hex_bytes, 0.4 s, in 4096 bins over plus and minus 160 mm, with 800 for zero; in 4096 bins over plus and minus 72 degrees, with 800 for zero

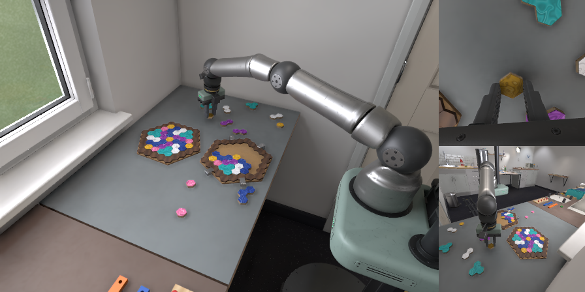R -23 709 1138, -4 100 7, 83 0 56, 28. Base. Camera 748, 2 62 79, 100 -3 0

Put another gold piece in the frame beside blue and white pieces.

49F76E70380E7FA754D1F800800800
